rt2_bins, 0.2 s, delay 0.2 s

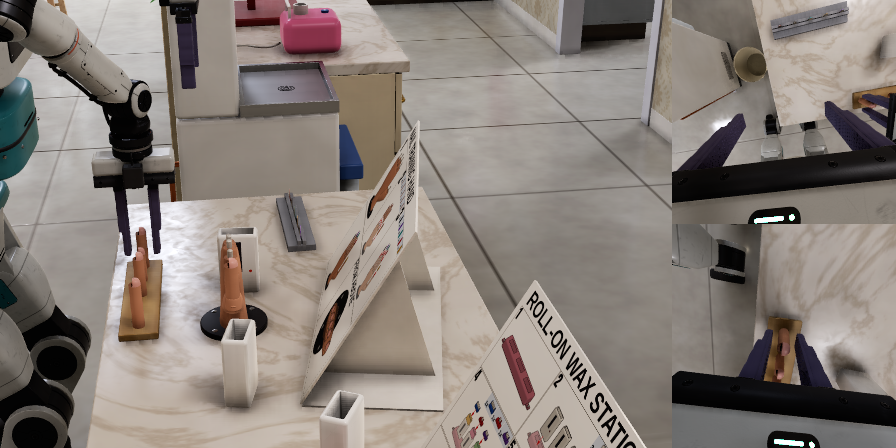R 356 -267 51, 0 0 -100, 100 4 0, 36. L 441 -4 276, 0 0 -100, 0 -100 0, 128. Base. Camera 559 -1841 802, 7 91 -42, 100 -8 -1

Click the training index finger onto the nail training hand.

0 128 128 128 128 128 128 254 128 128 128 128 128 128 0 128 128 128
